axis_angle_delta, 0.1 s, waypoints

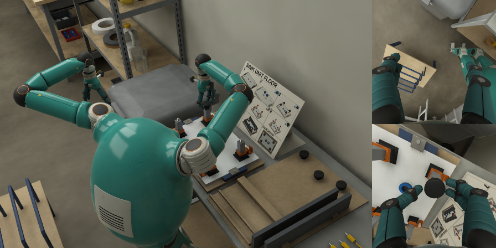R 505 21 1014, 0 0 -100, 100 -3 0, 45, tips 0 -32 145, 12 31 146, -12 31 146. L 221 454 1075, 0 0 -100, 0 -100 0, 126, tips 0 75 145, 12 -74 147, -12 -74 147. Base. Camera -770 -807 2158, 61 46 -64, 54 -84 -9

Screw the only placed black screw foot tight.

right position: 0.0 -0.1 0.0; rotation: 0.00 -0.01 1.00 16.8; gripper: 4.6; thumb: 0.0 0.1 0.0; index: 0.0 -0.1 0.0; middle: 0.0 0.0 0.0
left position: 0.0 0.0 0.0
base: 0.0 0.0 0.0
